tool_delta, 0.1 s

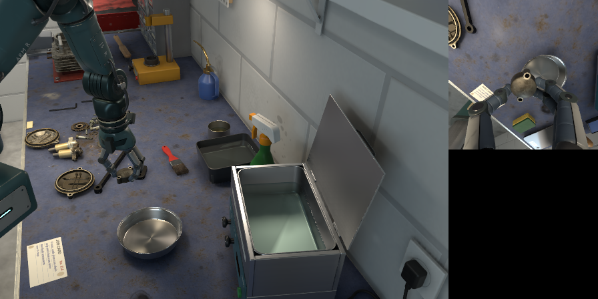R -220 592 769, 4 100 1, 98 -4 -18, 30, tips 0 -23 122, 10 23 123, -10 21 123. Camera 752, 1 56 83, 100 -1 0

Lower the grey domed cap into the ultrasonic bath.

R486556477497500494485t500515495i500486496m500490497
